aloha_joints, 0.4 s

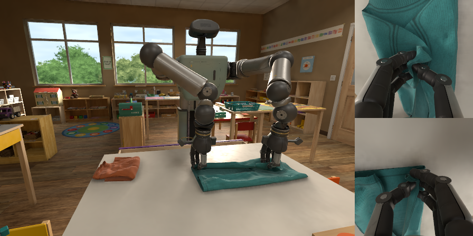R joints 101 19 -127 86 -61 22 -26, 534 -147 805, -17 -1 -99, -98 -3 17, 0, tips 0 -5 143, 23 2 144, 0 12 148, -23 2 144. L joints 98 11 -127 66 -66 29 -50, 595 137 813, -17 1 -98, 95 -27 -17, 0, tips 0 4 143, 23 -2 144, 0 -13 148, -23 -3 144. Torso joints 692. Base. Camera 1166 -356 1167, -96 18 -23, 18 98 0
[1.714, 0.185, -2.218, 1.146, -1.159, 0.508, -0.880, 0.00, 0.000, 0.004, 0.143, 0.023, -0.002, 0.144, 0.000, -0.013, 0.148, -0.023, -0.003, 0.144, 1.770, 0.329, -2.225, 1.500, -1.071, 0.376, -0.453, 0.00, 0.000, -0.005, 0.143, 0.023, 0.002, 0.144, 0.000, 0.012, 0.148, -0.023, 0.002, 0.144, 0.692, 0.000, 0.000, 0.000]

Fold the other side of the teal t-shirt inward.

[1.736, 0.203, -2.205, 1.185, -1.172, 0.502, -0.869, 0.00, 0.000, -0.003, 0.139, 0.023, -0.002, 0.144, 0.000, -0.002, 0.144, -0.023, -0.002, 0.144, 1.770, 0.327, -2.223, 1.500, -1.073, 0.376, -0.452, 0.00, 0.000, 0.002, 0.140, 0.023, 0.002, 0.144, 0.000, 0.002, 0.144, -0.023, 0.001, 0.144, 0.692, 0.000, 0.000, 0.000]
